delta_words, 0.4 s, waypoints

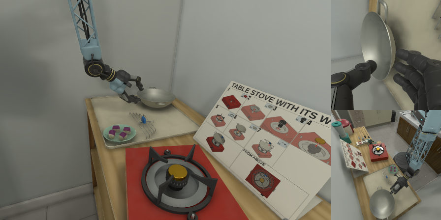R -119 311 889, 60 57 56, -42 82 -39, 37, tips 0 -31 176, 30 28 178, 0 29 178, -30 29 178. Base. Camera 415, 5 41 91, 99 -12 0

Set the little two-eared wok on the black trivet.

R right 20 down 52 away 21 tipaway 0t500500500i500500500m500500500r500500500 B500500500
